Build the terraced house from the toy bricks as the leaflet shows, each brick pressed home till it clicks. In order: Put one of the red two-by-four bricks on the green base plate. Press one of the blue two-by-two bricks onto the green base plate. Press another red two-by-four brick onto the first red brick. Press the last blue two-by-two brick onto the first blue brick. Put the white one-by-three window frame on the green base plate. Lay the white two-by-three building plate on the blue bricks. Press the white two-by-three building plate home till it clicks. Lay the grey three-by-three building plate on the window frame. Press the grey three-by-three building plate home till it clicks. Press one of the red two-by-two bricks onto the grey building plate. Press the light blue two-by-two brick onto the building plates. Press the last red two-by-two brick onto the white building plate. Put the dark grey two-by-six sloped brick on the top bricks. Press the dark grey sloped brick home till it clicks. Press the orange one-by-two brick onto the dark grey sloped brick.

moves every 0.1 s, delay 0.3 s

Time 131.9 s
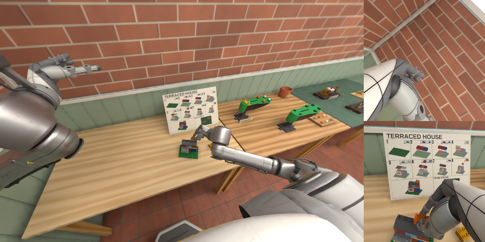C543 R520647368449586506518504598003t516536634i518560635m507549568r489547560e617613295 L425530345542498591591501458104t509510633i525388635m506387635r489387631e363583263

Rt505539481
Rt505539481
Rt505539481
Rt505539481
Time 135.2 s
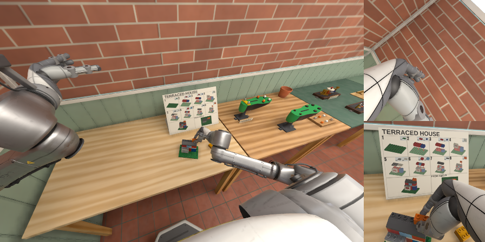C543 R521652369450586509518500598006t516533634i518562636m507549568r489547560e617616291 L425530346542498591591501458104t509510633i525388635m506387635r489387631e363583263

R503475500500502500500t499493500i499511500m500501504r500498505e505490509
R513473503500503500500t499491501i499512501m500499507e510485506
R527476507500504500500t498491501i499512500m500499504r500499506e518479500
R539482509500506500500t498490501i499510500m500497505r500499506e523477493
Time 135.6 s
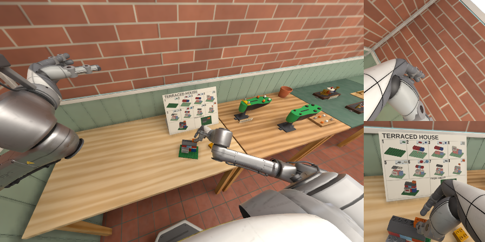C543 R522647369450586510520500598009t516531633i517565635m507549569r489547560e618614292 L425530345542498591591501458104t509510633i525388635m506387635r489387631e363583263

R548491512500509500500t498490500i499511500m500498504r500499505e524478486
R550499513500510500500t498489500i500511500m499500505e521481483
R548503513501509500500t498489500i500511500r500499502e517485482
R544504511501508500500t499493500m500501502
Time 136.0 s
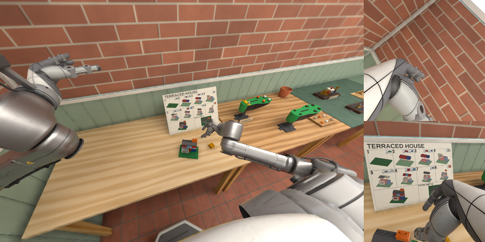C543 R535638372451586513527501596028t513519634i516581635m507546576r489544569e625606292 L425530345542498591591501458104t509510633i525388635m506387635r489387631e363583263

R539504510500507499500t499498500
R534504508500506499500
R529503506500504500500
R523502505500503500500
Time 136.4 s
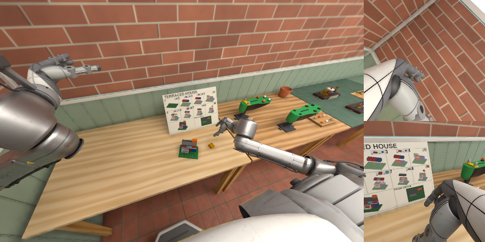C543 R556640378452586520539501592046t512508634i516593635m507547580r489543571e633598283 L425530345542498591591501458104t509510633i525388635m506387635r489387631e363583263

R517501504501502499500e504494498
R511501502501502499500
R504499500
hold
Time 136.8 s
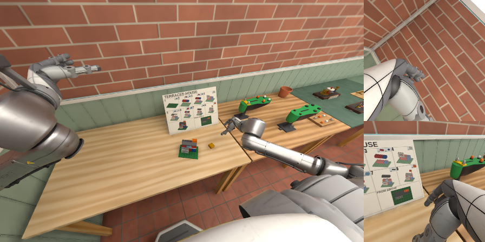C543 R568642382453586522544501590046t512508634i516593635m507547580r489543572e637595279 L425530345542498591591501458104t509510633i525388635m506387635r489387631e363583263

hold
R499499499
hold
hold
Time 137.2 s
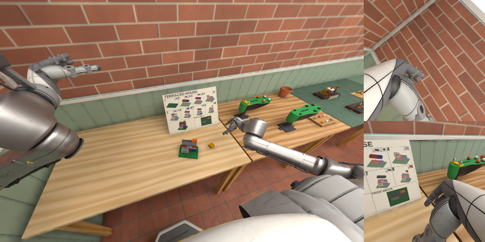C543 R570642382454586523546500589046t512508634i516593635m507547580r489543572e638593278 L425530345542498591591501458104t509510633i525388635m506387635r489387631e363583263

hold
hold
hold
hold
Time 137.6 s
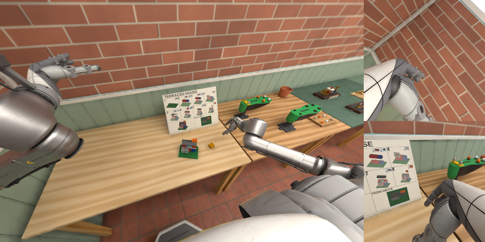C543 R570642383454586523546500589046t512508634i516593635m507547580r489543572e637594278 L425530345542498591591501458104t509510633i525388635m506387635r489387631e363583263

hold
hold
hold
hold
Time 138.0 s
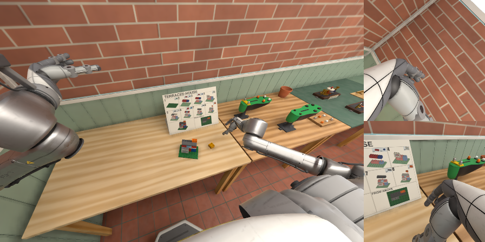C543 R570642383454586523546500589046t512508634i516593635m507547580r489543572e637594278 L425530345542498591591501458104t509510633i525388635m506387635r489387631e363583263

done
